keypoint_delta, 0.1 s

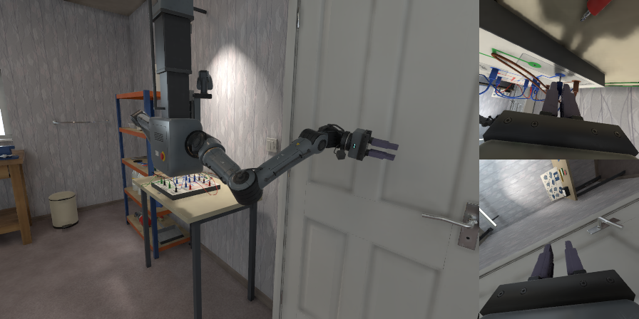R 488 123 754, 80 16 -58, 2 96 29, 25. L -442 483 1807, 75 61 -25, 32 0 95, 11. Base. Camera 1355, 0 20 98, 100 -2 0

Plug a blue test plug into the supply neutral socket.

R500500500 L500507500496499489503499510 B500500500
